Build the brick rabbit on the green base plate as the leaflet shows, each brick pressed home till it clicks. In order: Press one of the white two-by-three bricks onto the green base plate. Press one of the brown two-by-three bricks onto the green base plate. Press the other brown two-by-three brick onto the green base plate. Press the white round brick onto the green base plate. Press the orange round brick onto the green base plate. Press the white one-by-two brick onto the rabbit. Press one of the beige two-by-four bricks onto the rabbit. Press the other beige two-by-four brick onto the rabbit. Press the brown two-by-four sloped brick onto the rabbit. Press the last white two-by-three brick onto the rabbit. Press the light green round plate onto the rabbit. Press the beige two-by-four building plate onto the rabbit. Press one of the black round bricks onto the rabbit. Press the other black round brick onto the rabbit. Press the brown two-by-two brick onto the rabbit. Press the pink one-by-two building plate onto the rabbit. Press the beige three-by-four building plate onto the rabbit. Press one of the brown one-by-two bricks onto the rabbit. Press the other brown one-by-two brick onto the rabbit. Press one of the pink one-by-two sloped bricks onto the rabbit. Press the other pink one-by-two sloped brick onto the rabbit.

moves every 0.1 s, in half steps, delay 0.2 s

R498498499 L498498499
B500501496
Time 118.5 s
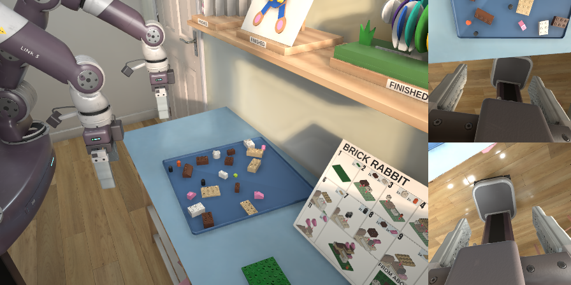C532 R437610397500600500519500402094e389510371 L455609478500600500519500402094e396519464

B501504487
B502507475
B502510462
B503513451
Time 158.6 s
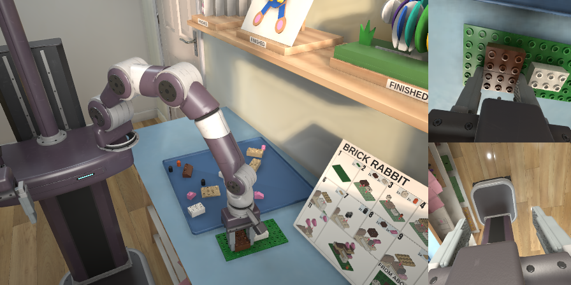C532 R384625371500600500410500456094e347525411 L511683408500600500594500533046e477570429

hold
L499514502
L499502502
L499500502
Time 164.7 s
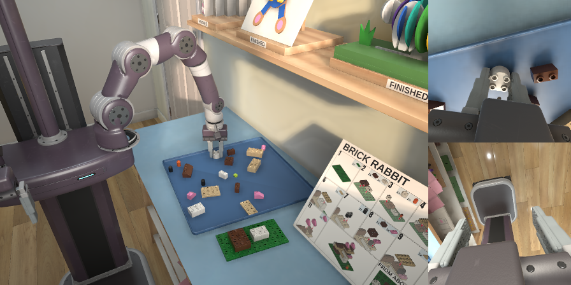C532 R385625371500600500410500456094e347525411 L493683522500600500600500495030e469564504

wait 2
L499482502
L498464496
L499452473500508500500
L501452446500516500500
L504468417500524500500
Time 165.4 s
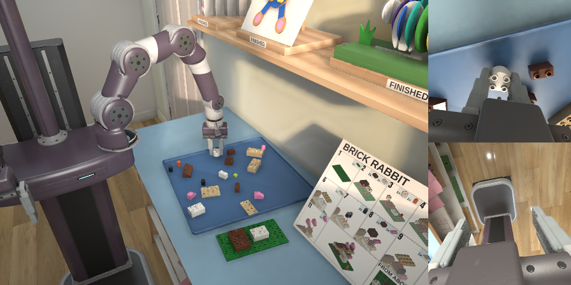C532 R385625371500600500410500456094e347525411 L493680522500600500600500495030e468561503

L504488399499530502500
L504498392499532502500
L506498390497532500500
L503498390497532500500
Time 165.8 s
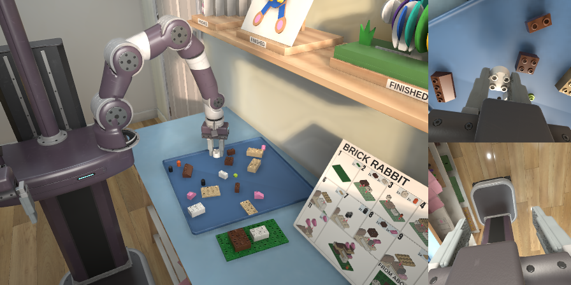C532 R385625371500600500410500456094e347525411 L494673506500600501598500478030e468554491

L503498390498532499500
L503500388498532499500
L503500388497534500500
L503498390497534500500
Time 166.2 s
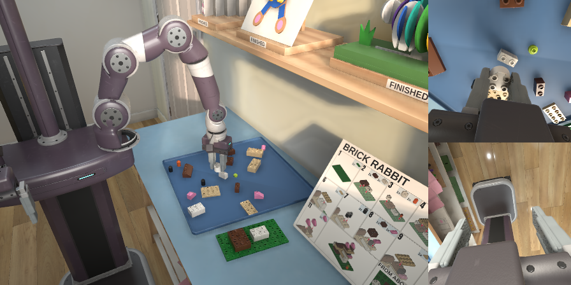C532 R385625371500600500410500456094e347525411 L496673483500600501590500456030e470552476

L503498390497532500500
L503498390497532500500
L501500389497532500500
L503500390497532500500
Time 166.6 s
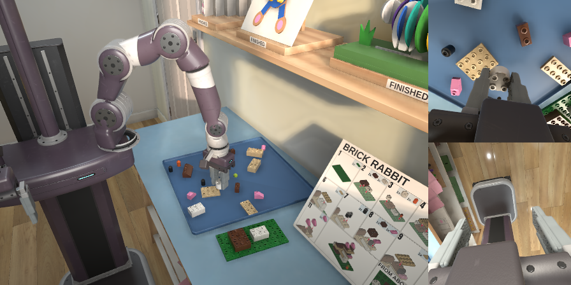C532 R385625371500600500410500456094e347525411 L497673459500600501576500435030e471551461

L503498390497532500500
L504498389497534500500
L503500390499534502500
L503498393498532499500
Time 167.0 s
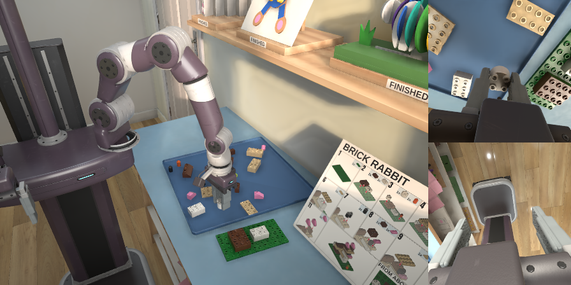C532 R385625371500600500410500456094e347525411 L499673436500600500558500419030e470553446

L501500402498528499500
L501506430497520500500
L499512460497512500500
L498508483
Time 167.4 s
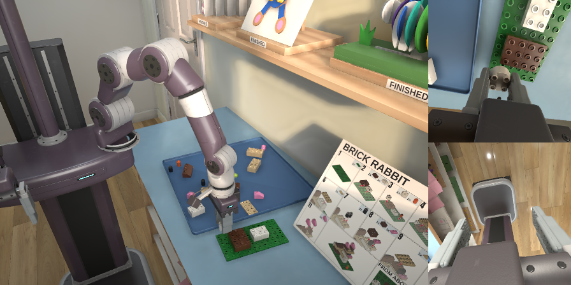C532 R385625371500600500410500456094e347525411 L500673413500600501538501407030e469557433

L498502496500502500500
hold
hold
hold
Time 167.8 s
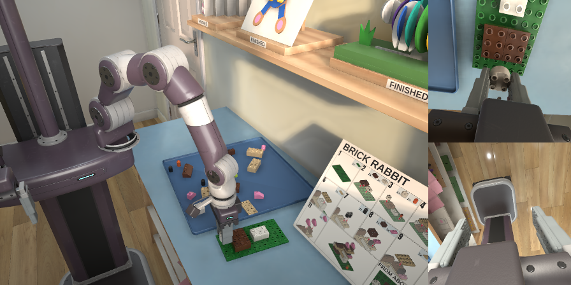C532 R385625371500600500410500456094e347525411 L500675408500600500533500405030e469560429

hold
L499498502
L497498503
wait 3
L499510502
L499524502
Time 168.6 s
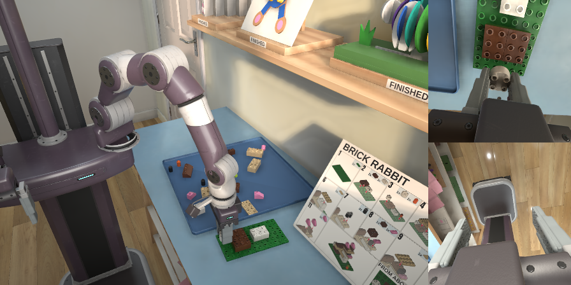C532 R385625371500600500410500456094e347525411 L500675408500600500533500405030e469560429

L500528500
L502524501
L500514503
L499502502
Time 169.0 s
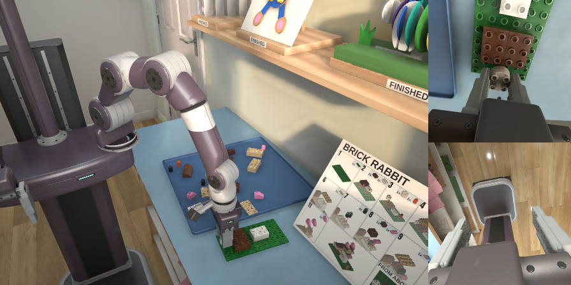C532 R385625371500600500410500456094e347525411 L500679408500600500533500405030e471563428

hold
hold
L498508499
L500518497
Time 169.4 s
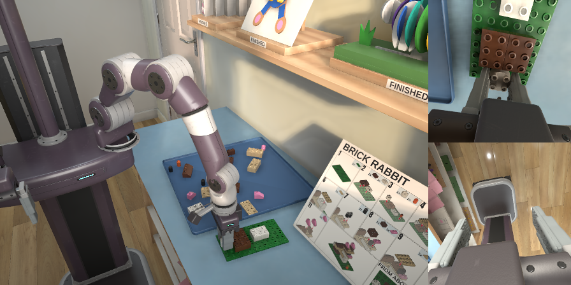C532 R385625371500600500410500456094e347525411 L501681408500600500533500405030e472565428

L500518500
L497518503
hold
hold
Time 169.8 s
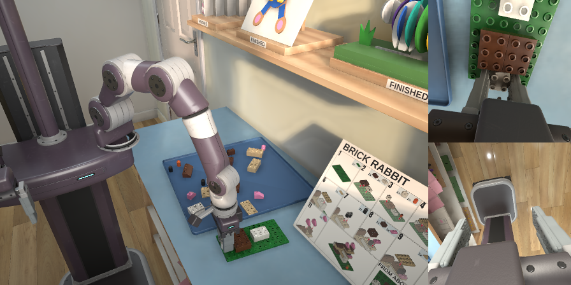C532 R384625371500600500410500456094e347525411 L501683408500600500533500405030e472566427

L497510503
L497502500
L497500500
L499498502500500500512
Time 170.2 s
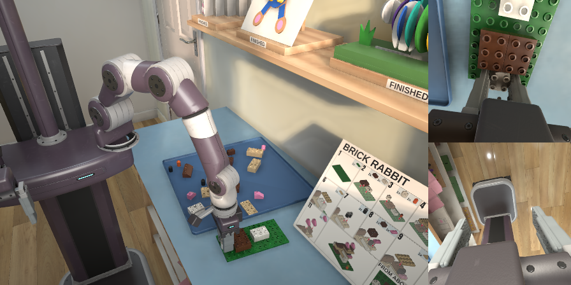C532 R385625371500600500410500456094e347525411 L501683408500600500533500406030e472566427

hold
hold
hold
L497498500
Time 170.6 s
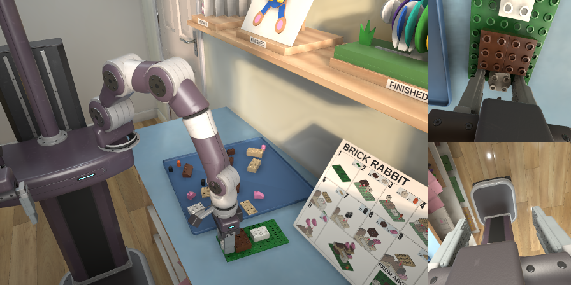C532 R385625371500600500410500456094e347525411 L501683408500600500533500406042e472566427

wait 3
L499482502
L498468506
L487460528
L475460552
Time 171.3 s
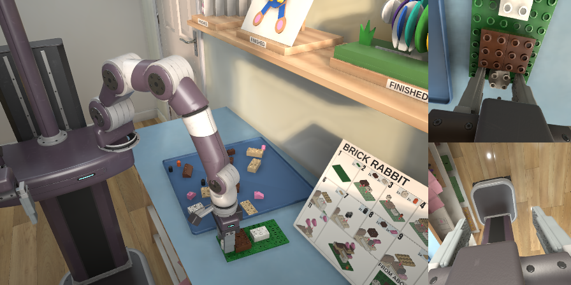C532 R385625371500600500410500456094e347525411 L501681408500600500533500405042e472565428

L467472574
L461490590
L459498596500498500500
L458498598500498500488
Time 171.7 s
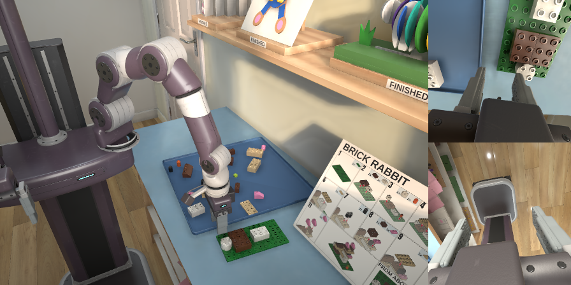C532 R385625371500600500410500456094e347525411 L495674420501600500533499405042e468556435

L458498598
L458500598502498501500
L456500596
L455498598
